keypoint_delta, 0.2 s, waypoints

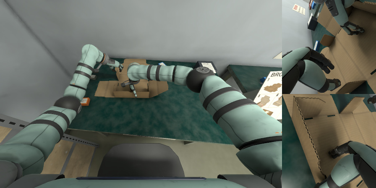R -50 533 372, 16 92 -37, -35 40 84, 81, tips 13 -8 104, 18 87 105, 3 88 105. L -166 457 505, -3 95 31, -99 1 -13, 24, tips 13 -21 105, 18 -58 106, 3 -58 105. Base. Head 0 49. Camera 1347, 0 83 56, 100 0 0

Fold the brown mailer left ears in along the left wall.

R502513507496501507506494484t498521503i500501499m500510498 L485508514500494518510495509t500500500i500500500m500500500 B500500500
